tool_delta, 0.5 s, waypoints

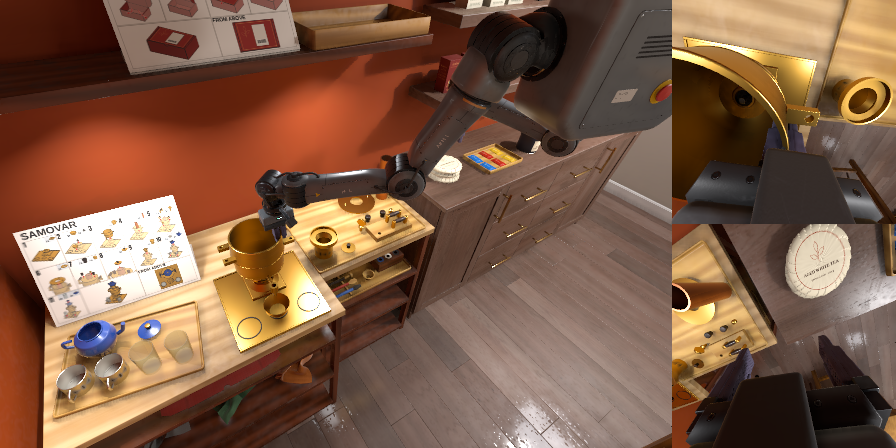R 445 640 1201, 0 100 0, 96 0 28, 94. L -154 770 777, 4 100 2, 88 -4 47, 8. Base. Camera 1732, 2 67 74, 100 -3 0

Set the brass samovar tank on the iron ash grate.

R500499500 L500498509503500500492 B500500500
